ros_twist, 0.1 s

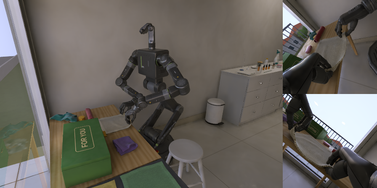R 367 54 720, 58 3 -82, 82 3 58, 9, tips 15 36 123, 21 58 124, 4 62 125, -13 58 122, -27 60 110. L 403 251 739, 1 -1 -100, -54 84 -1, 0, tips 14 -45 121, 18 -56 126, 3 -54 123, -12 -49 122, -27 -51 109. Base. Camera 1001 1274 1419, -53 -77 -35, -82 57 -1

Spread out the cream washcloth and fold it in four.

right_twist: {linear: {x: 0.002, y: -0.006, z: 0.005}, angular: {x: 0.00, y: 0.00, z: 0.00}}
right_gripper: {position: 0.004}
right_thumb: {thumb_x: 0.000, thumb_y: 0.000, thumb_z: 0.000}
right_index: {index_x: 0.000, index_y: -0.010, index_z: 0.000}
right_middle: {middle_x: 0.000, middle_y: -0.014, middle_z: 0.000}
right_ring: {ring_x: 0.000, ring_y: -0.010, ring_z: 0.000}
right_little: {little_x: 0.000, little_y: 0.000, little_z: 0.000}
left_twist: {linear: {x: 0.000, y: 0.000, z: 0.000}, angular: {x: 0.00, y: 0.00, z: 0.00}}
left_gripper: {position: 0.000}
left_thumb: {thumb_x: 0.000, thumb_y: 0.000, thumb_z: 0.000}
left_index: {index_x: 0.000, index_y: 0.000, index_z: 0.000}
left_middle: {middle_x: 0.000, middle_y: 0.000, middle_z: 0.000}
left_ring: {ring_x: 0.000, ring_y: 0.000, ring_z: 0.000}
left_little: {little_x: 0.000, little_y: 0.000, little_z: 0.000}
cmd_vel: {linear: {x: 0.000, y: 0.000}, angular: {z: 0.00}}
